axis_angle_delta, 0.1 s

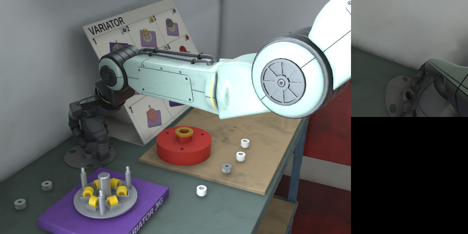R 788 -154 808, 2 -1 -100, 93 -36 2, 23, tips 22 27 129, 22 86 130, 8 52 89, -13 49 80. Camera 238 451 1278, 44 -79 -43, -88 -48 0

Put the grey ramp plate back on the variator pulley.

position: 0.0 0.0 -0.7; rotation: -0.41 -0.91 -0.08 0.1; gripper: 2.3; thumb: 0.0 0.0 0.0; index: -0.1 0.1 0.0; middle: 0.0 0.0 0.0; ring: 0.0 0.0 0.1
